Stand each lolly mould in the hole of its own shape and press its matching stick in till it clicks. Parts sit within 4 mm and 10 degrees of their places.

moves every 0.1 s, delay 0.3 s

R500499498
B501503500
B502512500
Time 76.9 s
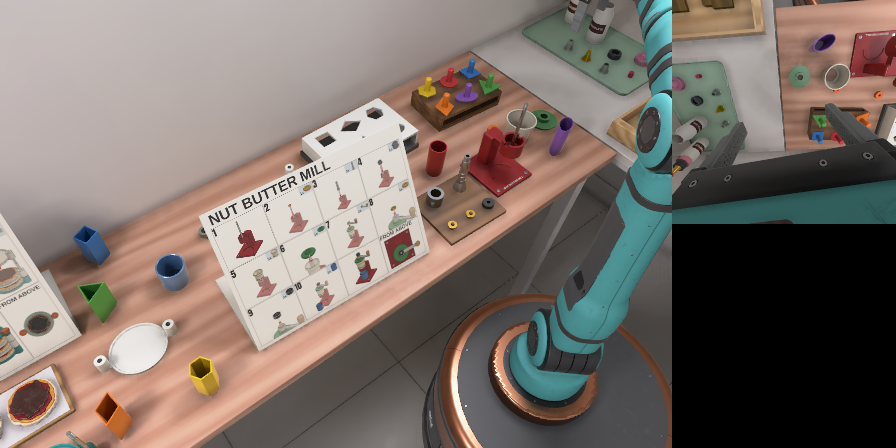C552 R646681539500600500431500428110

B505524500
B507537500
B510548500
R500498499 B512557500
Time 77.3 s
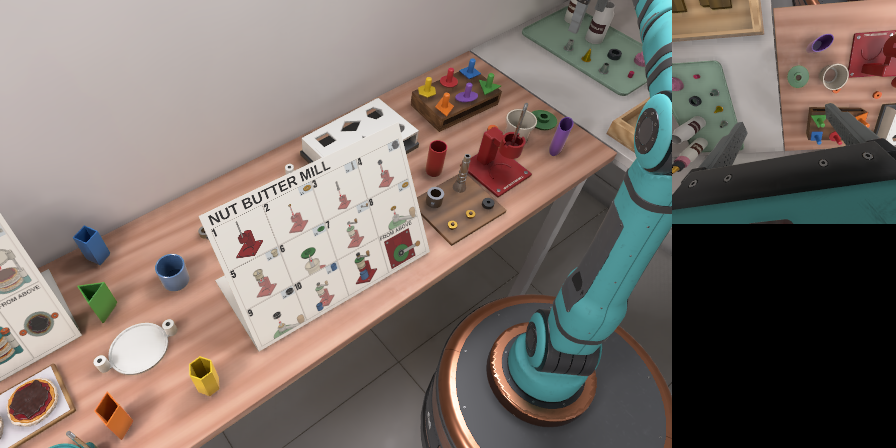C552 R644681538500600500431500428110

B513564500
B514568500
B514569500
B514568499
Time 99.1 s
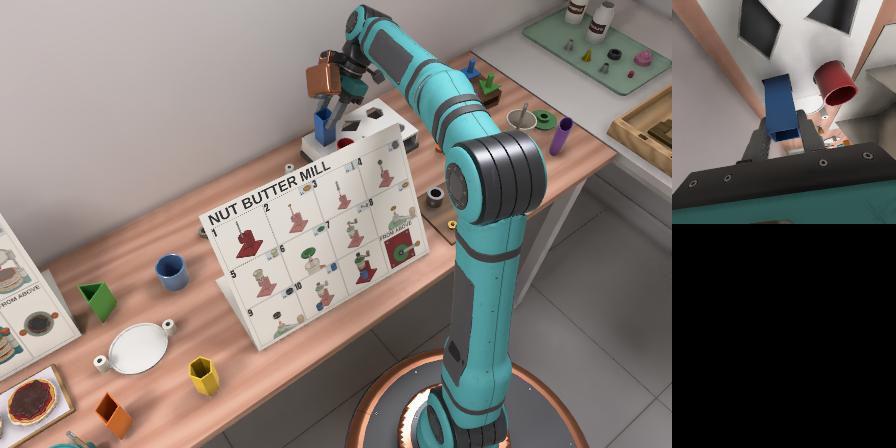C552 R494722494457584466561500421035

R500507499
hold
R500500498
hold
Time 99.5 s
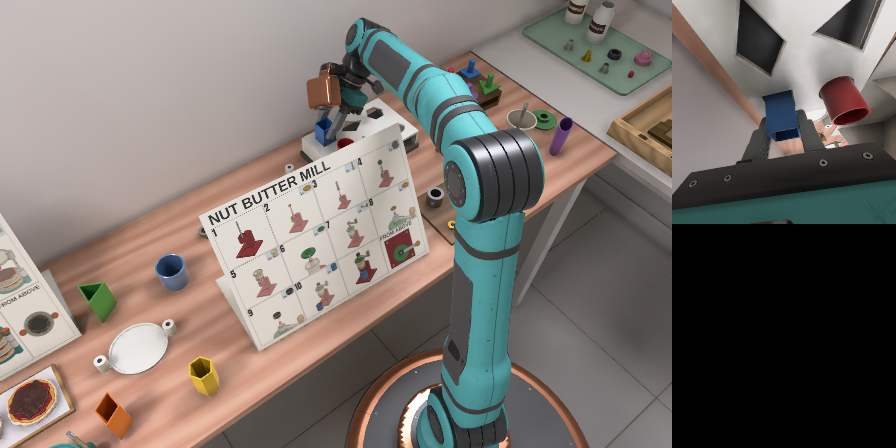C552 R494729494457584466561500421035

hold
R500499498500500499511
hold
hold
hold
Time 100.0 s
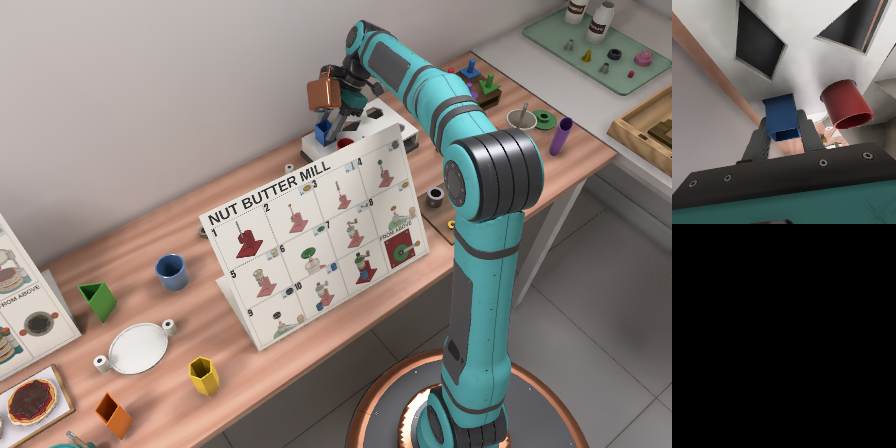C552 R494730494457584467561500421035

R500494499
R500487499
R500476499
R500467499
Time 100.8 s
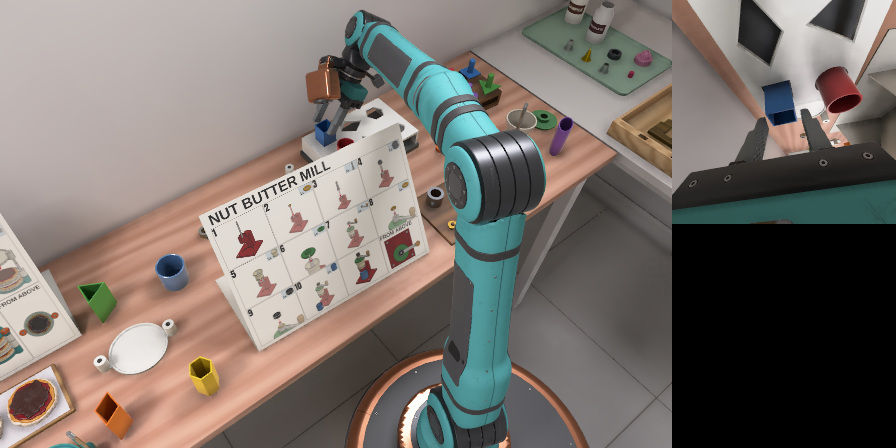C552 R494722494458584466561499421046

R453484454501496500500
R451490451500495500500
R451495449500494499500
R452497448501493499500
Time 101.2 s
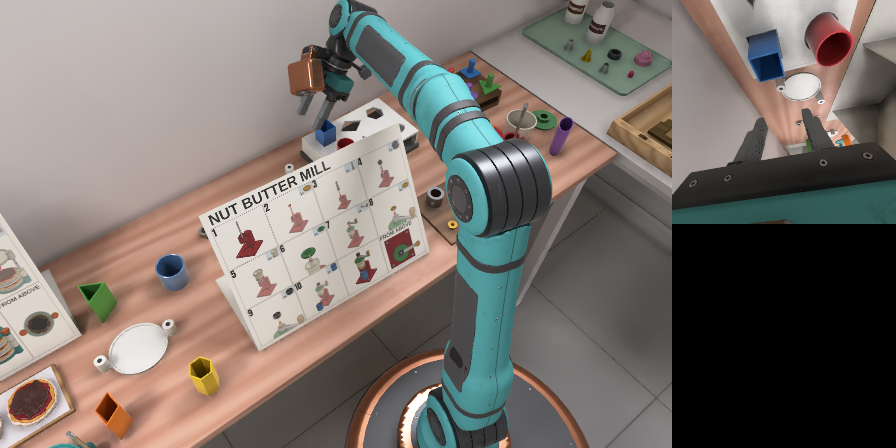C552 R484712485458585467562500422049

R453499447501493499500
R453501446501493500500
R454501445501493500500
R455502445501493500500
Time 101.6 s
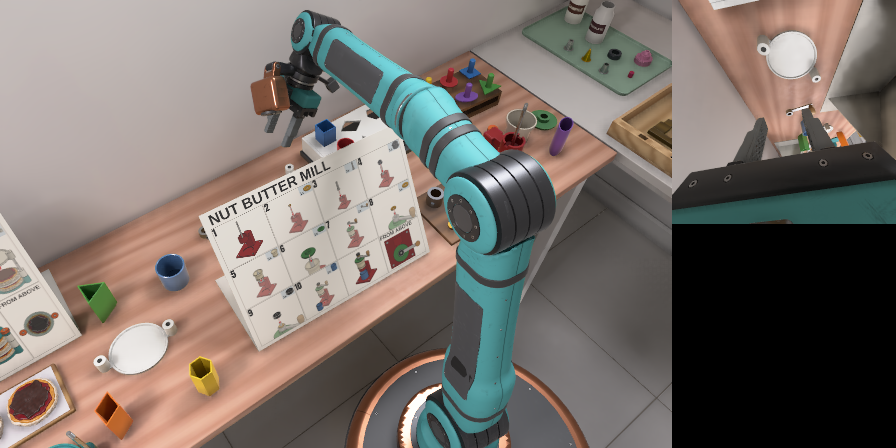C552 R467710468462585465568500427049

R457503445501493499500
R458504444501493499500
R459504443501493499500
R460504442501493500500
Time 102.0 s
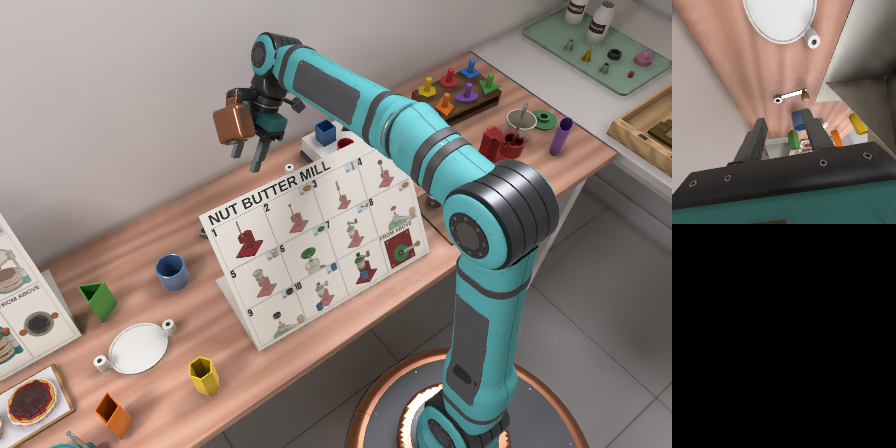C552 R452711449466586463574500432049

R461504441501493500500
R462504440501493500500
R464505439501493499500
R466505439501493499500
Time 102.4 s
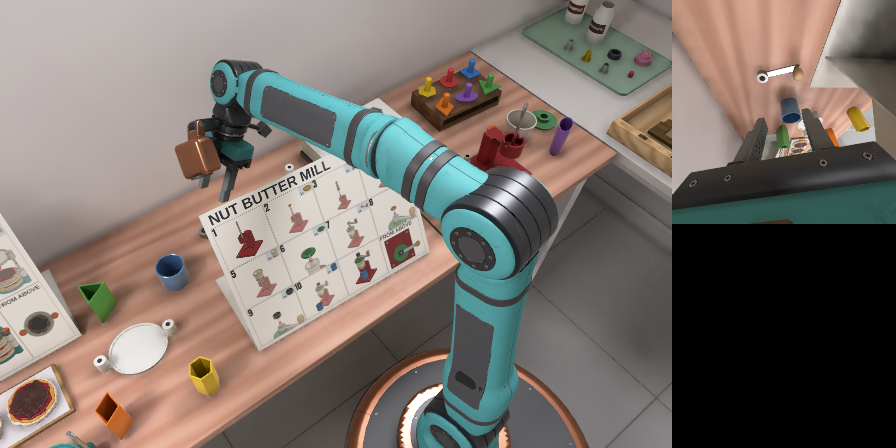C552 R438713430470587462579500438049

R468505438501493499500
R470504437501493500500
R471504436501493500500
R474504435501493500500
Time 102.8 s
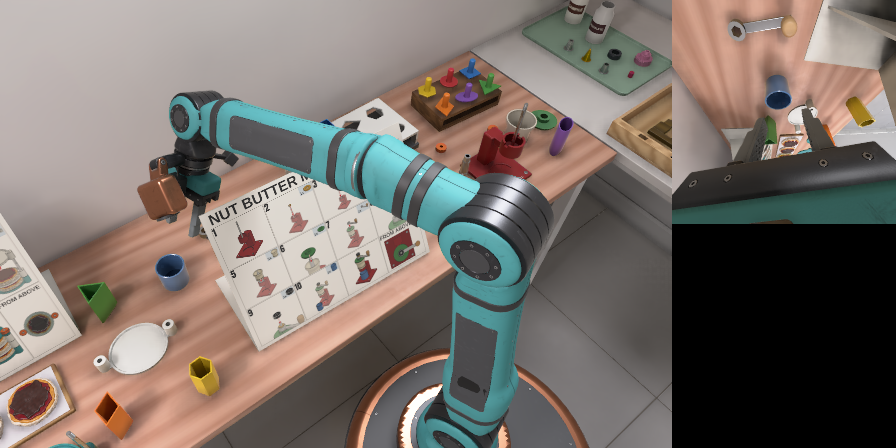C552 R426715410475589461584500445049

R476505434501493500500
R479504434501493500500
R482504433501493500500
R486503432501493500500
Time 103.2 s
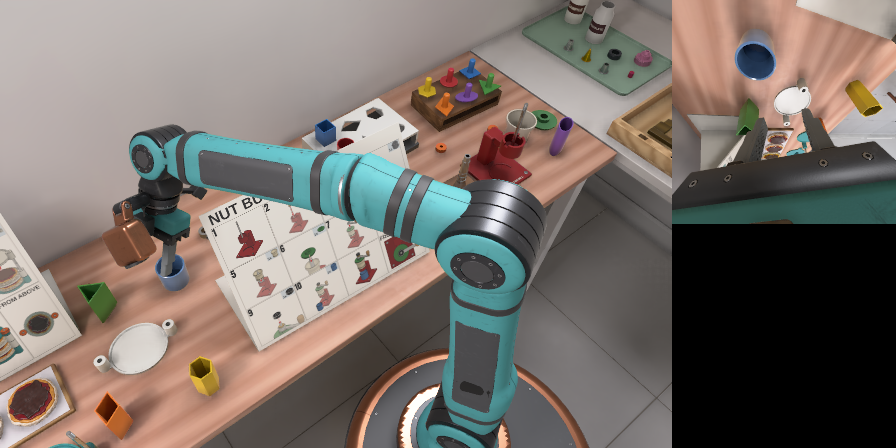C552 R416717388479589461588500452049

R489503430500494500500
R493502430500495500500
R496501433500496500500
R500500437500497500500
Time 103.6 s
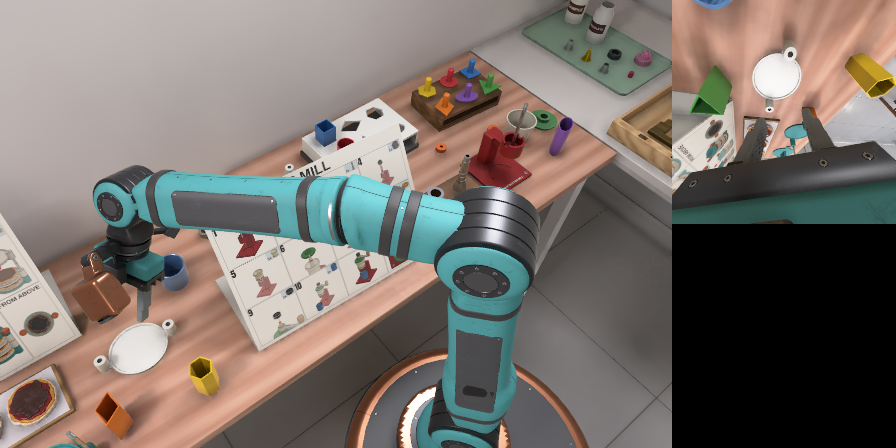C552 R410718365482590461591500459049

R502500447
R503501459
R502504473
R501507484
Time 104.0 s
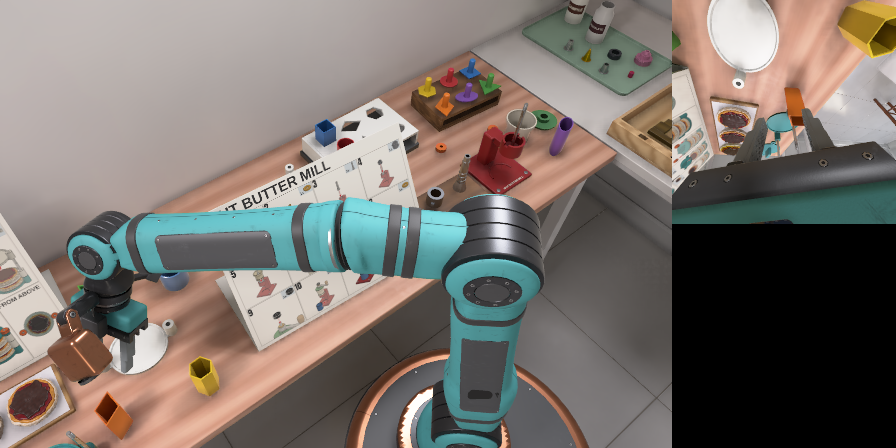C552 R409719342485591461593500464049

R500509491
R500509495
R500506497
R500503498
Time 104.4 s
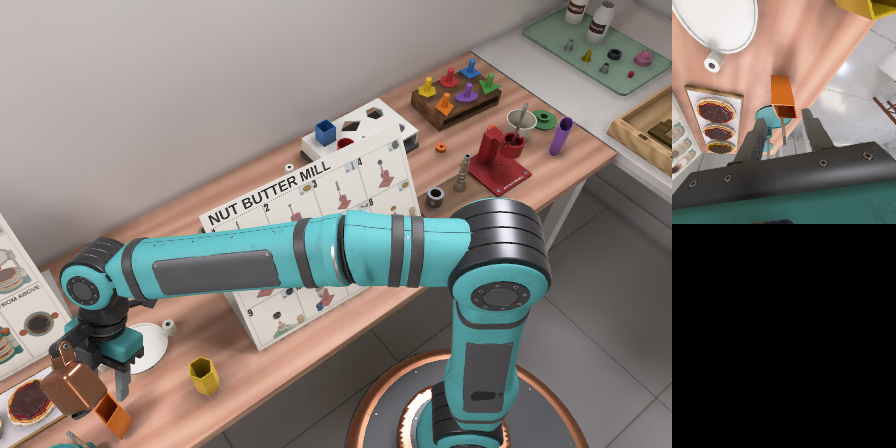C552 R409721333484591460593500464049

hold
hold
hold
hold
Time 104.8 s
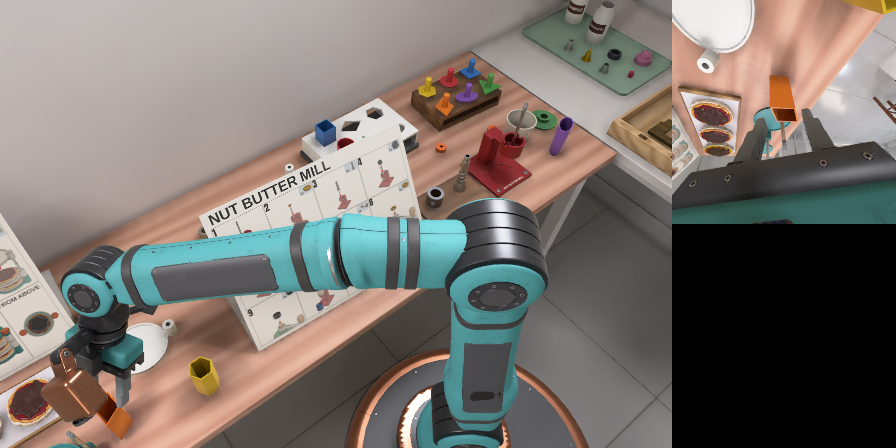C552 R409724332485590460593500464049

hold
R502498501
R503498502
hold
hold
R501499500
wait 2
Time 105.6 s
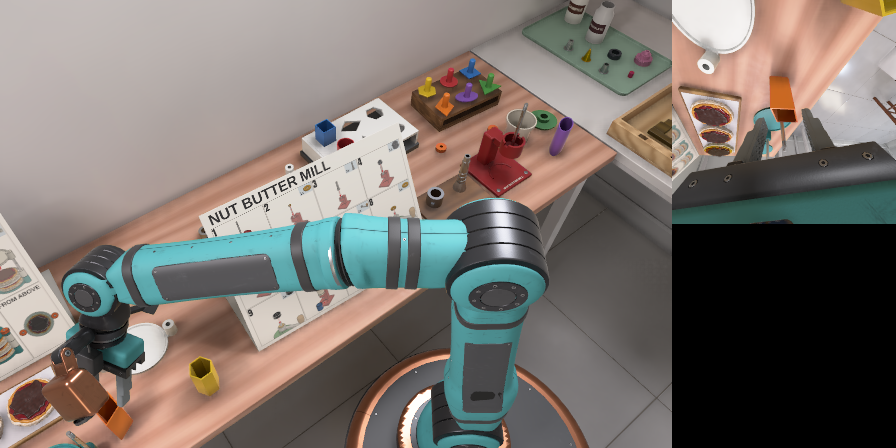C552 R409723332484590460593500464049

R500507496
R499515492
R498522489
R498523489
R498519491
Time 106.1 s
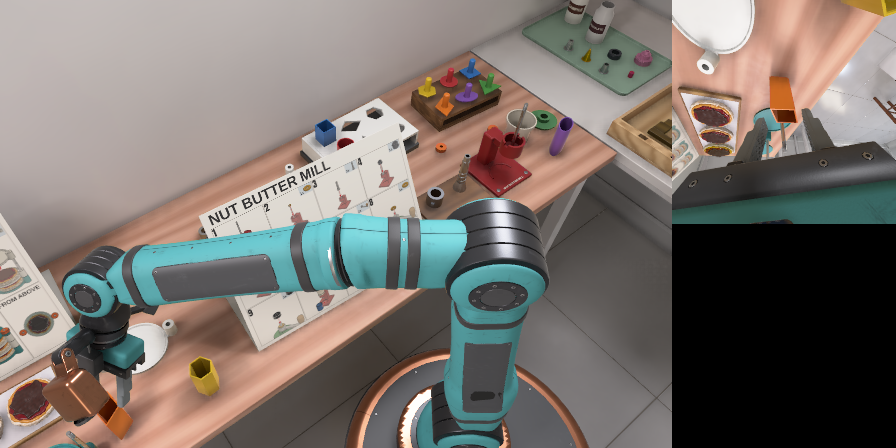C552 R409725332484590460593500464049

R499514493
R499508496500500500500
hold
hold
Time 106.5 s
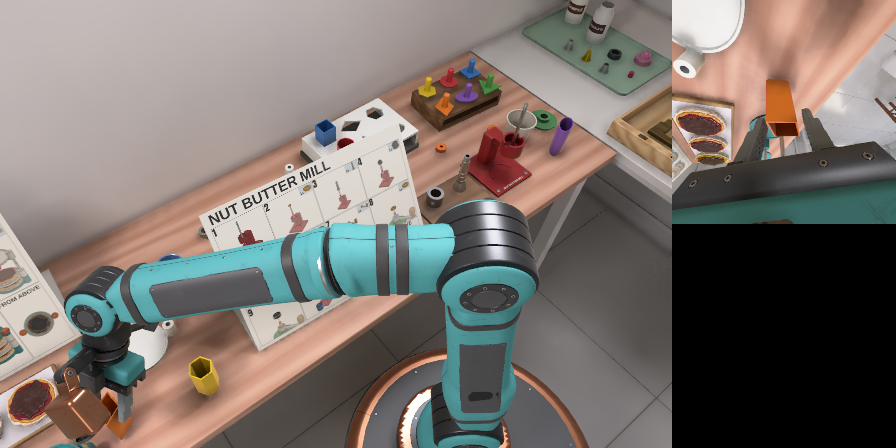C552 R408732328485590460593500464049

hold
R502499500500500500482
hold
hold
hold
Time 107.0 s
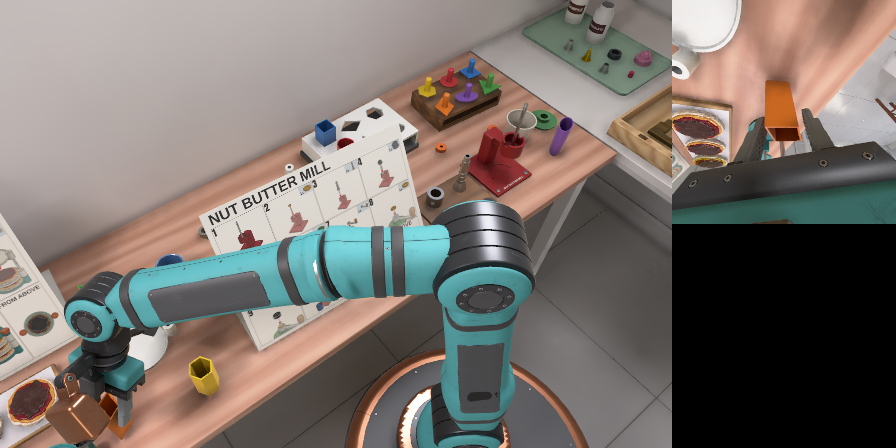C552 R407734327485590460593500464049

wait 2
R501491500
R501482500
R502467501
R504455504
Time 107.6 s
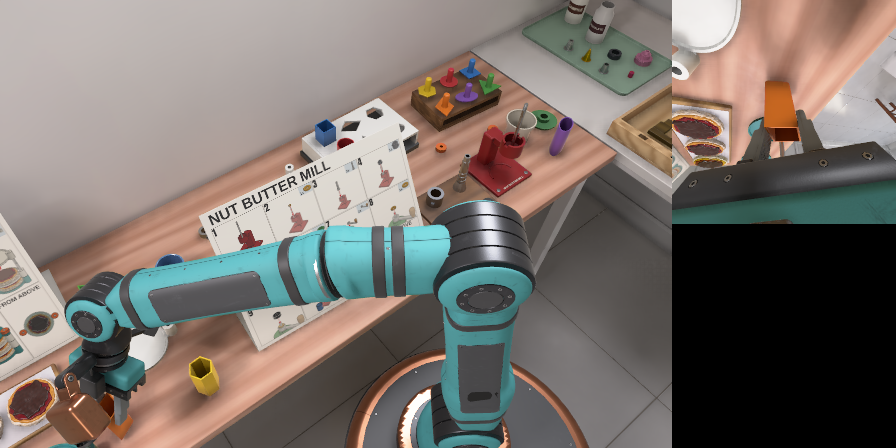C552 R407734327485590460593500464034

R507443510500501500500
R511437516500502500500
R515436522500504500500
R518437527500506500500
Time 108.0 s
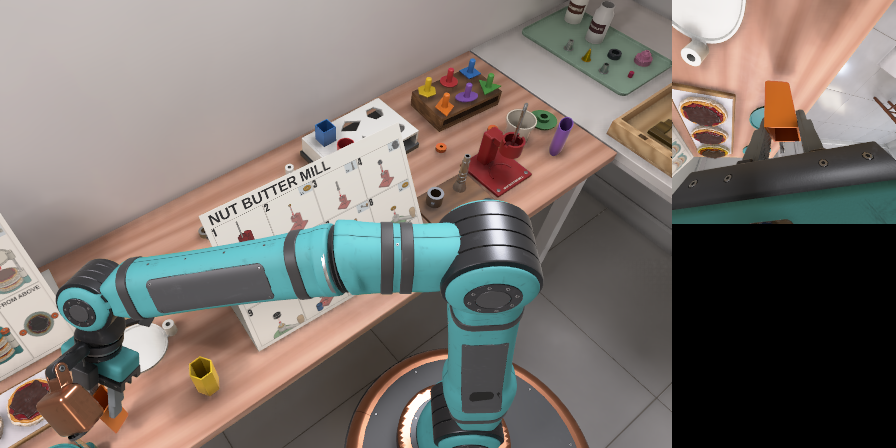C552 R408724328485591460593500464034

R522440532500508500500
R525444536500509500500
R528448539500509500500
R529451542500510500500
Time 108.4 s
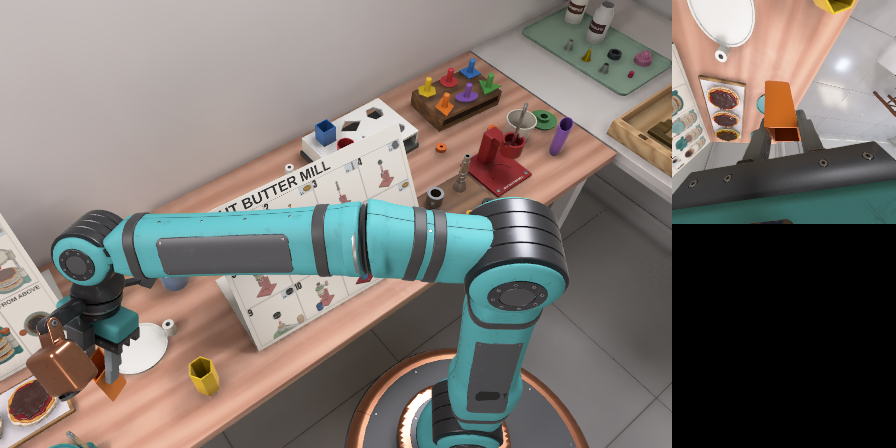C552 R412703336483590461591499459034

R531455545501510500500
R532458547501511500500
R534461548501511500500
R535464549500511500500
